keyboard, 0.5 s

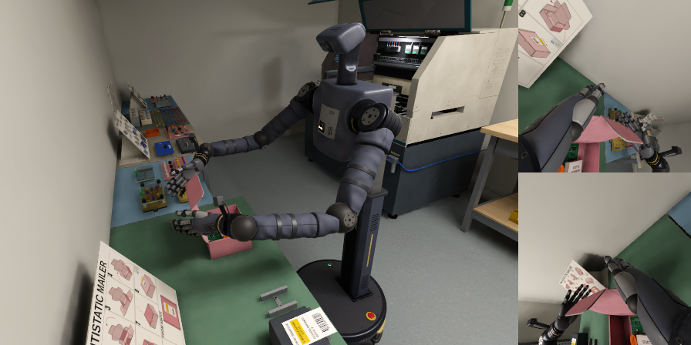R -287 515 986, 37 -1 -93, -86 38 -34, 29, tips 55 104 74, 27 143 97, 5 153 102, -17 145 97, -40 123 85. L -220 515 793, -29 -2 96, 89 -38 26, 30, tips 55 -104 74, 27 -143 96, 4 -154 102, -17 -145 97, -40 -123 85. Base. Camera 1613, -2 45 89, 100 5 0

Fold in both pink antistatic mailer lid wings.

R> d33 r3 s29 i6 e16 j2 L> d7 r3 w42 k6 q16 l2
